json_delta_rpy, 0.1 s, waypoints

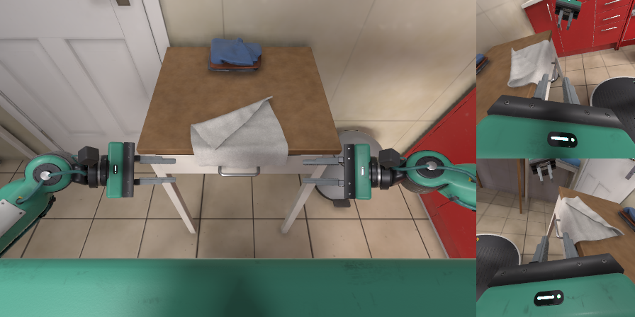R 392 -159 837, 22 91 -36, 90 -5 44, 30. L 391 153 843, 21 -91 -35, -90 -4 -44, 30. Base. Head 0 56. Camera 123 0 1289, 56 0 -83, 0 -100 0

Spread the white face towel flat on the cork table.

{"right": {"position": {"x": 0.4, "y": -4.9, "z": -1.8}, "rotation": {"roll": 5.2, "pitch": 10.3, "yaw": -5.5}}, "left": {"position": {"x": -0.1, "y": 4.8, "z": -1.8}, "rotation": {"roll": -5.2, "pitch": 10.3, "yaw": 5.6}}, "base": {"forward": -0.7, "left": 0.0, "turn_left": 0.0}, "head": {"pan": 0.0, "tilt": -0.7}}
